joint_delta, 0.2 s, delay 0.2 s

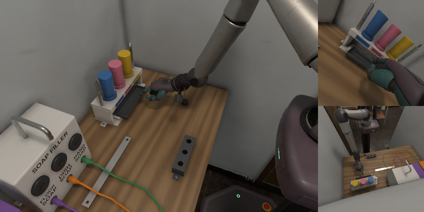R joints 41 70 16 98 -31 -34 -9, 586 -167 52, 26 0 -97, 97 1 26, 0, tips 34 80 95, 29 114 119, 5 40 70, -10 37 67, -22 37 64. Torso joints 820. Base. Camera 309 440 735, 27 -63 -73, -92 -39 0

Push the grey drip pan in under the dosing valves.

R498513497492499494497500t499498500i500496502m500500494r500501491l500501490 B500500500
